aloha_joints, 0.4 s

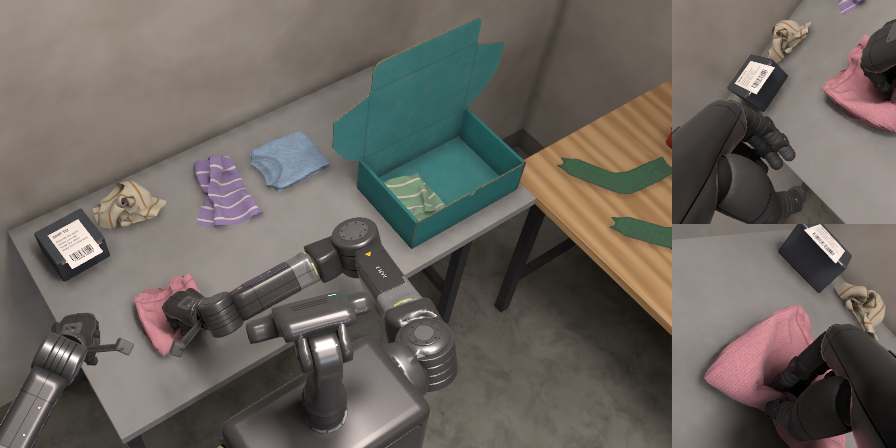R joints 74 18 -94 102 26 -72 80, 483 45 21, 12 3 -99, 96 27 13, 1, tips 16 37 124, 22 52 126, 4 53 123, -12 46 120, -28 49 110. L joints 83 69 -76 123 69 -62 33, 450 232 168, 5 -2 -100, -91 42 -5, 25, tips 15 -27 124, 21 -67 125, 4 -66 125, -13 -67 122, -28 -69 110. Torso joints 285. Base. Camera -388 303 1560, 48 -36 -80, -57 -82 3
[1.442, 1.206, -1.319, 2.151, 1.203, -1.074, 0.582, 0.26, 0.015, -0.027, 0.124, 0.021, -0.067, 0.125, 0.004, -0.066, 0.125, -0.013, -0.067, 0.122, -0.028, -0.069, 0.110, 1.286, 0.309, -1.646, 1.782, 0.460, -1.260, 1.397, 0.01, 0.016, 0.037, 0.124, 0.022, 0.052, 0.126, 0.004, 0.053, 0.123, -0.012, 0.046, 0.120, -0.028, 0.049, 0.110, 0.285, 0.000, 0.000, 0.000]

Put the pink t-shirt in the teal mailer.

[1.442, 1.206, -1.319, 2.152, 1.203, -1.074, 0.582, 0.26, 0.015, -0.027, 0.124, 0.021, -0.067, 0.125, 0.004, -0.066, 0.126, -0.013, -0.067, 0.122, -0.028, -0.069, 0.110, 1.326, 0.317, -1.637, 1.806, 0.495, -1.272, 1.386, 0.00, 0.022, 0.082, 0.097, 0.018, 0.023, 0.110, 0.005, 0.044, 0.118, -0.012, 0.043, 0.119, -0.028, 0.050, 0.110, 0.285, 0.000, 0.000, 0.000]
